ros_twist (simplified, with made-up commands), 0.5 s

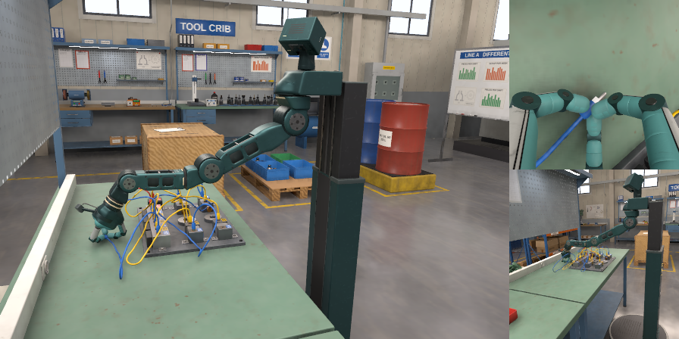R 735 -13 858, 19 -51 -84, -67 -69 27, 6, tips 0 -15 136, 5 3 131, -12 7 137. Base. Camera 569 1319 1414, -25 -94 -24, -97 26 2

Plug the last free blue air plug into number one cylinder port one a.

twist: {linear: {x: 0.000, y: 0.000, z: 0.034}, angular: {x: 0.00, y: 0.00, z: 0.00}}
gripper: {position: 0.000}
thumb: {thumb_x: 0.000, thumb_y: 0.002, thumb_z: -0.002}
index: {index_x: -0.006, index_y: -0.004, index_z: -0.005}
middle: {middle_x: -0.001, middle_y: -0.002, middle_z: -0.002}
cmd_vel: {linear: {x: 0.000, y: 0.000}, angular: {z: 0.000}}
